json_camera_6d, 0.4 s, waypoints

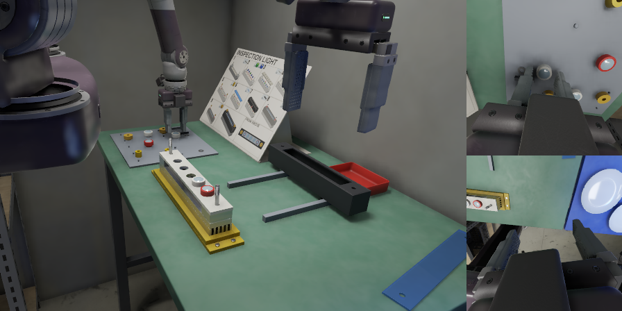R 114 -56 432, -5 92 39, 71 31 -63, 94. L -183 -88 1134, -5 92 39, -87 15 -46, 39. Base. Camera 405, 5 -92 -39
{"right": {"position": [0.114, -0.056, 0.432], "rotation": [0.702, -0.247, 0.668, 0.710, 0.309, -0.632], "gripper": 0.094}, "left": {"position": [-0.183, -0.088, 1.134], "rotation": [0.482, 0.360, -0.799, -0.875, 0.147, -0.461], "gripper": 0.039}, "base": [0.000, 0.000, 0.000]}

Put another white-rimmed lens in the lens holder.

{"right": {"position": [0.114, -0.056, 0.432], "rotation": [0.702, -0.247, 0.668, 0.710, 0.310, -0.632], "gripper": 0.094}, "left": {"position": [-0.184, -0.075, 1.140], "rotation": [0.481, 0.361, -0.799, -0.875, 0.148, -0.461], "gripper": 0.039}, "base": [0.000, 0.000, 0.000]}
